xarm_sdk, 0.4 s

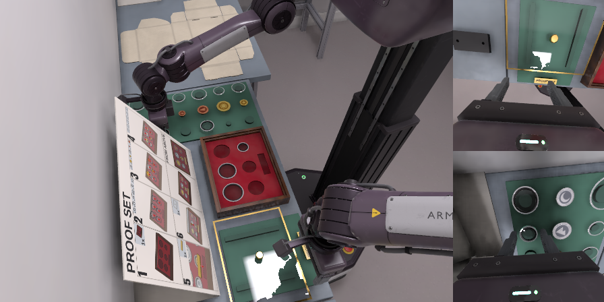R 511 -210 32, 0 0 -100, -15 -99 0, 49. L 314 308 99, 0 -1 -100, -15 -99 1, 81. Base. Camera 562 462 822, -21 -55 -81, -93 37 -1
right.set_servo_cartesian([510.6, -209.5, 31.6, 179.8, 0.1, -8.4])
right.set_gripper_position(380)
left.set_servo_cartesian([313.8, 307.9, 98.7, 179.7, -0.1, -8.5])
left.set_gripper_position(626)
base.move(0.0, 0.0, 0.0)

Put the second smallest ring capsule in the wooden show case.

right.set_servo_cartesian([510.8, -209.3, 31.8, 179.9, 0.1, -8.4])
right.set_gripper_position(226)
left.set_servo_cartesian([313.8, 307.9, 98.7, 179.8, -0.1, -8.5])
base.move(0.0, 0.1, 0.0)
